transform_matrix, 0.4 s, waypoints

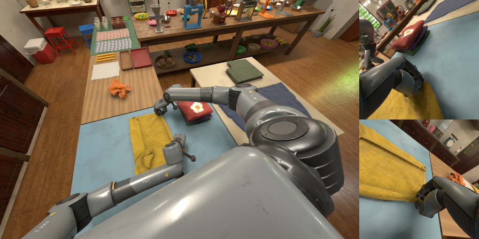R 607 -147 16, 0 0 -100, 44 90 0, 0, tips 18 44 119, 25 59 123, 6 58 123, -13 56 121. L 335 -158 16, 0 -1 -100, -78 62 0, 0, tips 17 -51 117, 24 -56 123, 6 -58 122, -13 -57 121. Base. Camera 113 -33 688, 49 -25 -83, -46 -89 0
right matrix: -0.897 0.442 0.003 0.607 0.442 0.897 0.001 -0.147 -0.002 0.002 -1.000 0.016; gripper: 0.000; thumb: 0.018 0.044 0.119; index: 0.025 0.059 0.123; middle: 0.006 0.058 0.123; ring: -0.013 0.056 0.121
left matrix: -0.623 -0.782 -0.004 0.335 -0.782 0.623 -0.009 -0.158 0.009 -0.003 -1.000 0.016; gripper: 0.000; thumb: 0.017 -0.051 0.117; index: 0.024 -0.056 0.123; middle: 0.006 -0.058 0.122; ring: -0.013 -0.057 0.121
base: 0.000 0.000 0.000

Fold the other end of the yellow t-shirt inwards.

right matrix: -0.897 0.442 0.003 0.608 0.442 0.897 0.000 -0.145 -0.003 0.002 -1.000 0.015; thumb: 0.021 0.064 0.109; index: 0.024 0.041 0.117; middle: 0.006 0.050 0.120; ring: -0.013 0.054 0.121
left matrix: -0.623 -0.782 -0.004 0.333 -0.782 0.623 -0.009 -0.157 0.009 -0.002 -1.000 0.017; thumb: 0.020 -0.063 0.110; index: 0.023 -0.043 0.118; middle: 0.006 -0.050 0.121; ring: -0.013 -0.053 0.121
